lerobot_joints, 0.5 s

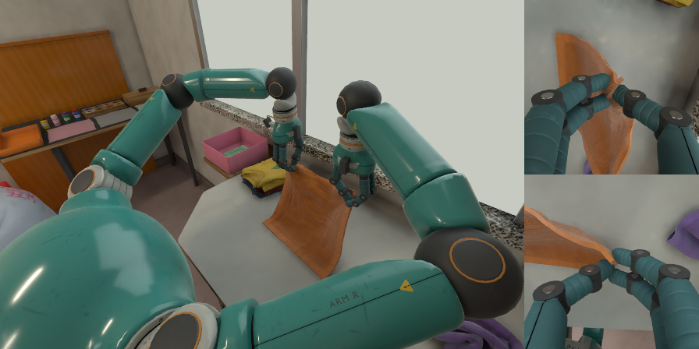R joints 132 65 -66 96 -77 105 -34, 540 -154 197, 8 0 -100, 12 -99 1, 0, tips 0 -6 143, 12 8 146, -12 3 145. L joints 150 52 -90 87 -68 90 66, 552 50 195, 12 0 -99, 99 0 12, 0, tips 0 8 144, 12 -9 146, -12 -8 145. Torso joints 274. Base. Camera 105 -405 598, 50 66 -56, 77 -64 -8
{"right_j1.pos": 132.4, "right_j2.pos": 65.4, "right_j3.pos": -66.1, "right_j4.pos": 95.7, "right_j5.pos": -76.8, "right_j6.pos": 104.8, "right_j7.pos": -34.1, "right_grip.pos": 0, "right_thumb_x.pos": 0.0, "right_thumb_y.pos": -5.9, "right_thumb_z.pos": 143.1, "right_index_x.pos": 11.5, "right_index_y.pos": 8.0, "right_index_z.pos": 146.0, "right_middle_x.pos": -11.5, "right_middle_y.pos": 3.4, "right_middle_z.pos": 144.6, "left_j1.pos": 150.1, "left_j2.pos": 51.7, "left_j3.pos": -90.3, "left_j4.pos": 86.8, "left_j5.pos": -68.1, "left_j6.pos": 89.9, "left_j7.pos": 66.1, "left_grip.pos": 0, "left_thumb_x.pos": 0.0, "left_thumb_y.pos": 8.0, "left_thumb_z.pos": 143.8, "left_index_x.pos": 11.5, "left_index_y.pos": -9.1, "left_index_z.pos": 146.0, "left_middle_x.pos": -11.5, "left_middle_y.pos": -7.5, "left_middle_z.pos": 145.3, "t1.pos": 274.4, "forward.pos": 0.0, "left.pos": 0.0, "turn_left.pos": 0.0}

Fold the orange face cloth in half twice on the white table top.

{"right_j1.pos": 137.3, "right_j2.pos": 65.7, "right_j3.pos": -69.4, "right_j4.pos": 91.3, "right_j5.pos": -77.3, "right_j6.pos": 103.5, "right_j7.pos": -47.1, "right_grip.pos": 0, "right_thumb_x.pos": 0.0, "right_thumb_y.pos": -1.2, "right_thumb_z.pos": 141.0, "right_index_x.pos": 11.5, "right_index_y.pos": 2.5, "right_index_z.pos": 143.6, "right_middle_x.pos": -11.5, "right_middle_y.pos": 1.2, "right_middle_z.pos": 143.7, "left_j1.pos": 151.8, "left_j2.pos": 50.4, "left_j3.pos": -89.7, "left_j4.pos": 82.5, "left_j5.pos": -69.5, "left_j6.pos": 90.9, "left_j7.pos": 63.7, "left_grip.pos": 0, "left_thumb_x.pos": 0.0, "left_thumb_y.pos": 2.2, "left_thumb_z.pos": 141.3, "left_index_x.pos": 11.5, "left_index_y.pos": -3.6, "left_index_z.pos": 143.9, "left_middle_x.pos": -11.5, "left_middle_y.pos": -3.1, "left_middle_z.pos": 143.6, "t1.pos": 274.4, "forward.pos": 0.0, "left.pos": -0.1, "turn_left.pos": 0.0}
